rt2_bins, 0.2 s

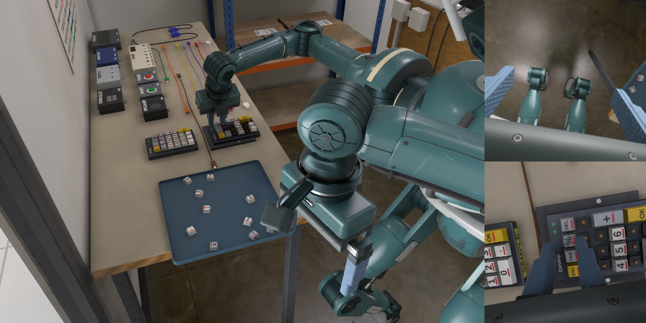R 314 -566 854, -6 -33 -94, -98 19 0, 24. L 479 41 1047, 0 0 -100, 0 -100 0, 110. Base. Camera 714 264 1465, -38 -67 -64, -85 53 -4

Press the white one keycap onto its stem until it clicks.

0 148 156 130 128 128 163 200 128 128 128 128 128 128 0 128 128 128
